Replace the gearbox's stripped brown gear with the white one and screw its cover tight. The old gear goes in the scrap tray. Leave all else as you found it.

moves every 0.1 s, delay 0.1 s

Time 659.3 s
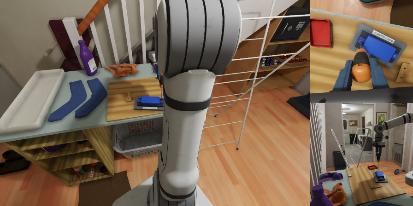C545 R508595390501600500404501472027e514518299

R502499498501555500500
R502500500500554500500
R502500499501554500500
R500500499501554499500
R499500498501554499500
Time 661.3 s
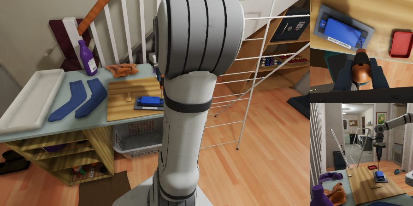C545 R509596388501600500579499561027e514517298

R501504500499445500500
R500504501499445500500
R500504501499444500500
R500504500499444500500
R501504501499445501500
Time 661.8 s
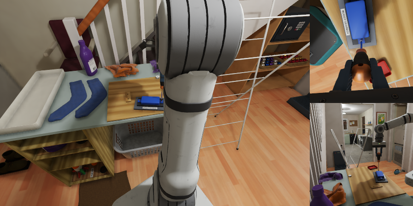C545 R509596389501600501492499600027e514517298

R500504502498445500500
R500504502498445500500
R500504500499444500500
R499504500499444500500
R500504500499445500500
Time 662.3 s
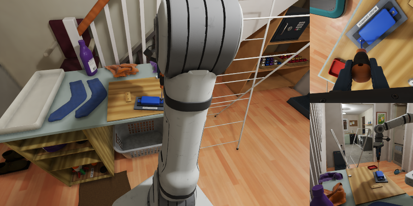C545 R509596390500600501413499549027e514518299

R500504501498445500500
R500504500499445500500
R498504500499444499500
R498504500499444499500
R500504500499445500500
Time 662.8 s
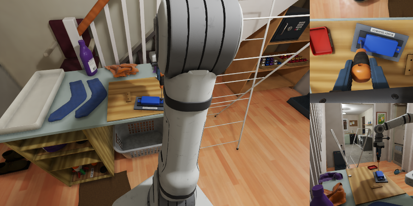C545 R508596390500600501411501454027e513518299

R500504499499445500500
R500504499499444500500
R499504499499444499500
R500504499499445500500
R500504500499448500500
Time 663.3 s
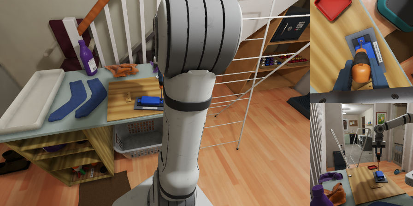C545 R508596389500600500490500401027e513518298

R500504500499466500500
hold
hold
hold
R500499501
